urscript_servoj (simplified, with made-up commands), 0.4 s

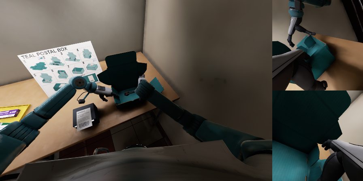R joints 30 12 -49 108 -12 -92 57, 485 -78 924, 16 -3 -99, 97 -18 16, 96, tips 15 -33 109, 21 127 109, 4 128 110. L joints 39 36 -44 91 78 -67 -50, 451 137 884, 0 -6 -100, -16 99 -6, 33, tips 15 -22 124, 10 -105 123, 7 -35 64. Torso joints 369. Base. Head -6 54. Camera 120 -7 1416, 59 -6 -81, -10 -99 0
right: servoj([0.5267, 0.2057, -0.8479, 1.8907, -0.2172, -1.6088, 0.9941])
right: rq_move(0)
right: set_thumb([0.015, -0.033, 0.109])
right: set_index([0.021, 0.127, 0.109])
right: set_middle([0.004, 0.128, 0.110])
left: servoj([0.6794, 0.6215, -0.7745, 1.5950, 1.3624, -1.1715, -0.8738])
left: rq_move(167)
left: set_thumb([0.015, -0.022, 0.124])
left: set_index([0.010, -0.105, 0.123])
left: set_middle([0.007, -0.035, 0.064])
set_torso([0.369])
set_base([0.000, 0.000, 0.0000])
set_head([-0.1008, 0.9406])

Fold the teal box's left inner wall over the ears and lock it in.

right: servoj([0.5034, 0.2112, -0.8554, 1.8368, -0.2318, -1.5357, 1.0166])
right: set_thumb([0.015, -0.031, 0.111])
right: set_index([0.021, 0.124, 0.111])
right: set_middle([0.004, 0.126, 0.111])
left: servoj([0.6823, 0.6172, -0.7833, 1.5881, 1.3499, -1.1755, -0.8709])
left: rq_move(172)
left: set_index([0.010, -0.101, 0.124])
left: set_middle([0.007, -0.035, 0.065])
